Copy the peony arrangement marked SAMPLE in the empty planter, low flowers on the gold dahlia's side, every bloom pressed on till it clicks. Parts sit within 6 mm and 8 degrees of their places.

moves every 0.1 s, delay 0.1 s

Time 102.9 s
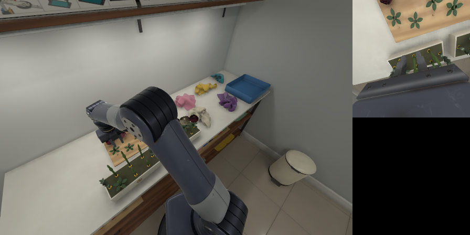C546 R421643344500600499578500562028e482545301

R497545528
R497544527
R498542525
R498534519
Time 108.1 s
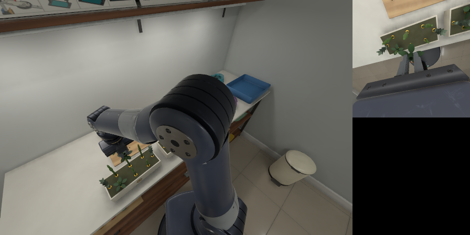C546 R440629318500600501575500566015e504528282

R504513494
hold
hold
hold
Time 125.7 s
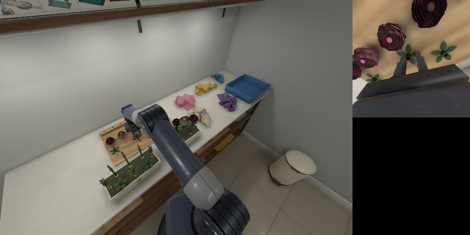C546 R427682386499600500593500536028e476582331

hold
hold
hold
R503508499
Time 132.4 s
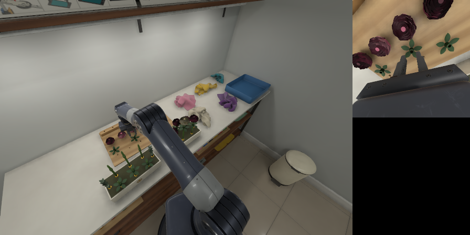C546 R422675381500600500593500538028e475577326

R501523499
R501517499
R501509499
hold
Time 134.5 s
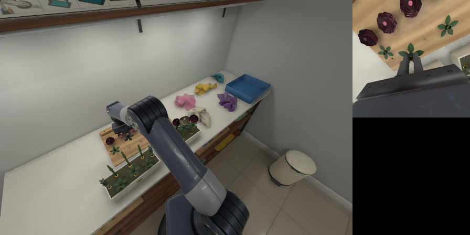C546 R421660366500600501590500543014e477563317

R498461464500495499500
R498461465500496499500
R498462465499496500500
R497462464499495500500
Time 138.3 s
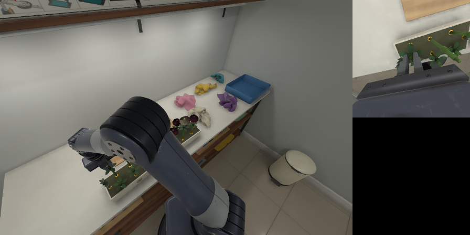C546 R416649314500600500575500566014e480541287

R501502500500500500514
hold
R501499500
hold
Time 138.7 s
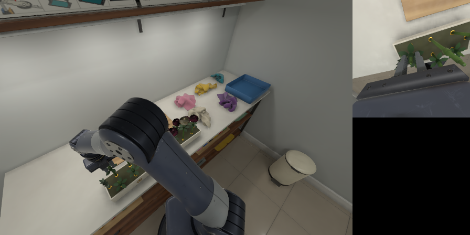C546 R416651314500600500575500566024e479542287

R501497500
R501487500
R501475500
R499470503500499501500
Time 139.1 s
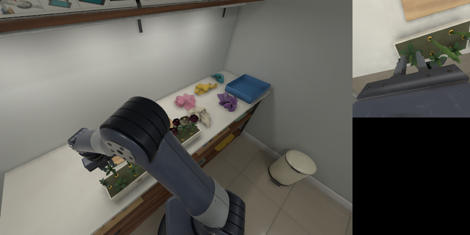C546 R416647314500600500575500566028e480541287

R496474509
R491486523500497500500
R485500535500496499500
R483515540500495499500
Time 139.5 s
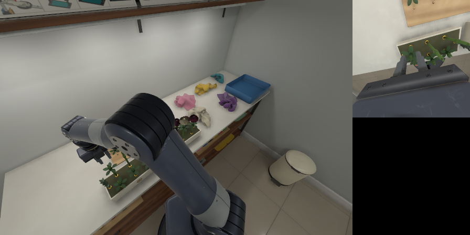C546 R413638321500600500573500569028e482540288

R484527538500495500500
R485534536500495501500
R485536533500495501500
R486536532501495501500
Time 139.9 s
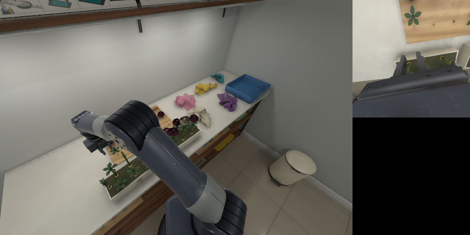C546 R405651337500600499567500574028e473552299

R486537532501495500500
R486537531500495500500
R487535529500495501500
R490527524501496501500
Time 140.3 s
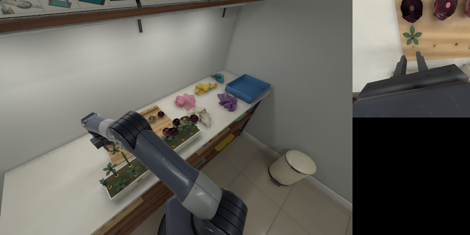C546 R399667351501600499561500579028e464571309

R493520517501497501500
R497510508
hold
hold
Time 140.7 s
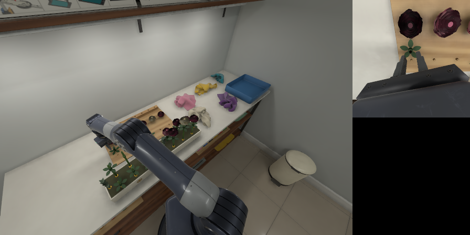C546 R396675357500600500558500581028e461583314

hold
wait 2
R500498499
hold
hold
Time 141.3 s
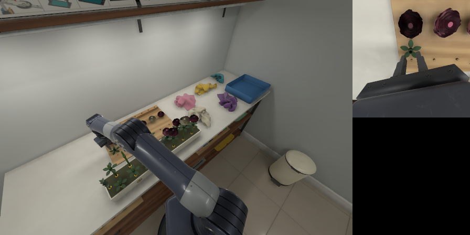C546 R396674357500600500558500581028e461583314

hold
R501510499
R501521499
R501524499
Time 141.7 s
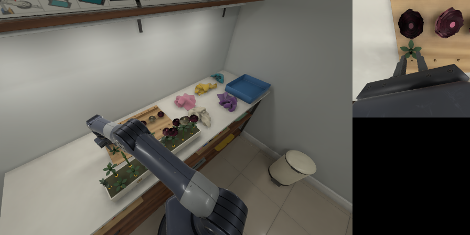C546 R396676357500600500558500581028e461584314

R501518500
R501510499
hold
hold
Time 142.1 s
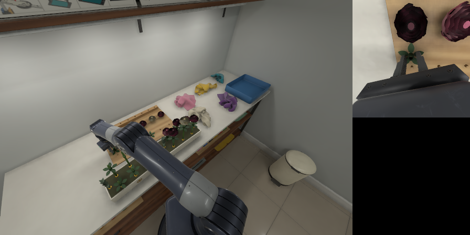C546 R396685357500600500559500581028e460589315

R501498500500500500472
hold
hold
hold
hold
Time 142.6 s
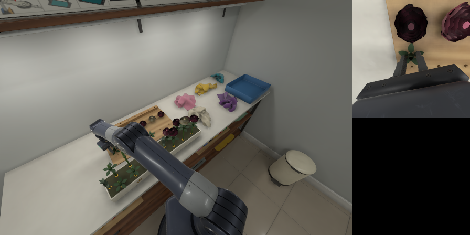C546 R396684357500600500558500581027e460589315

hold
hold
hold
R501498499
R501490499
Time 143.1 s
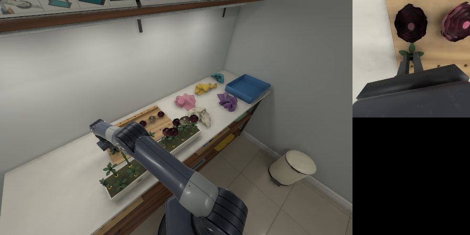C546 R396684357500600500559500581014e460589315

R501480499
R504473496
R509471492500501500500
R514465488500502500500
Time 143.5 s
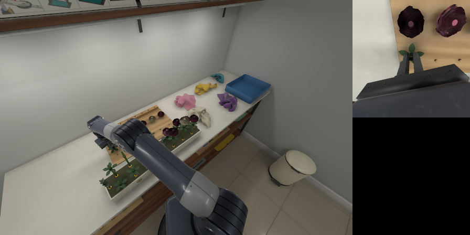C546 R397676356500600500559500581014e461583314

R518459485500503500500
R520456483500504500500
R521455482500504499500
R521455482499504499500
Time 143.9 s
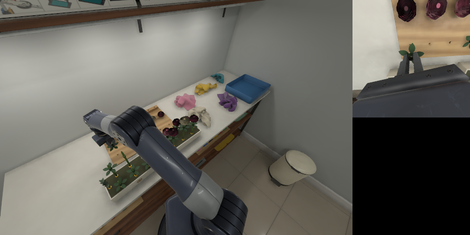C546 R404658350499600501563500578014e468565308

R521456482499504500500
R521456481500504500500
R522456480500504499500
R523458480500504499500
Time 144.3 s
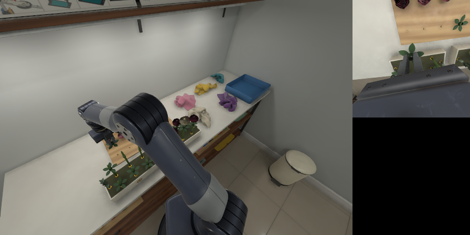C546 R413639342499600500567500574014e478549301

R525460479500504500500
R528466476499504500500
R530472475499505499500
R526480478500504499500
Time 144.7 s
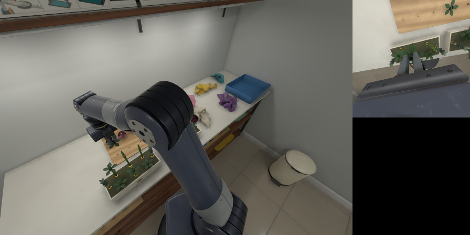C546 R423624334499600500571500570014e491536292

R519488484500503500500
R510494491
hold
hold
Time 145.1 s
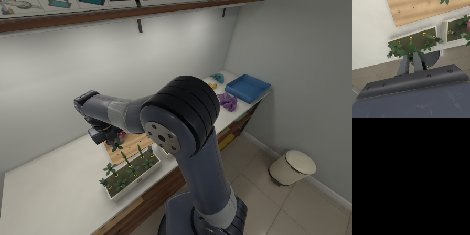C546 R431618327500600500575500567014e499530285

hold
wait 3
R502499501
hold
hold
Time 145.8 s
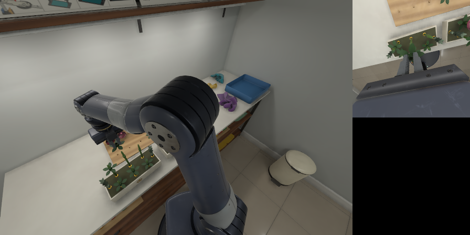C546 R431618327500600500574500567014e499530286

hold
R501513499
R501526499
R501528500
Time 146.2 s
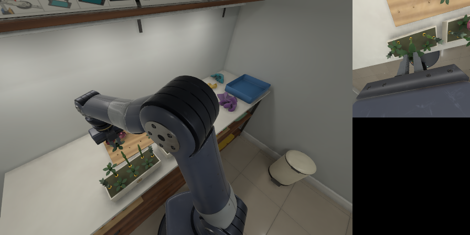C546 R431620327500600500574500567014e499530286

R501522500
R501516500
R501511499
R501509499
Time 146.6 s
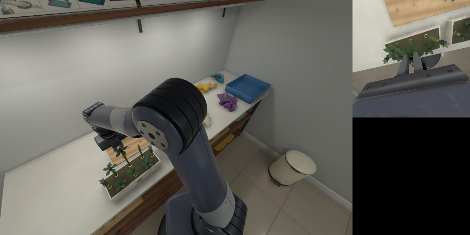C546 R431631327500600500574500567014e495533288

R501509500
R501505500
hold
hold
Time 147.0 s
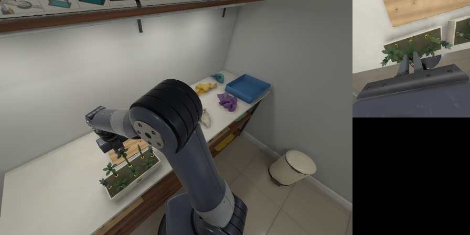C546 R431635327500600500575500567014e494533289

R501506500
R501514500
R501516500
R501514500
